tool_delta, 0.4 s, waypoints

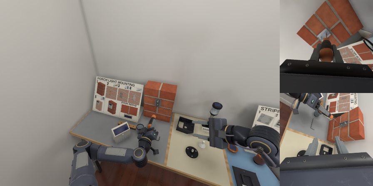R 258 460 346, -52 58 62, 5 -71 70, 48. L 73 581 485, 33 0 94, -69 68 24, 29. Base. Camera 746, 0 59 81, 100 0 0

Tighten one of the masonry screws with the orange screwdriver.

R500500500 L500499505500500500471 B500500500
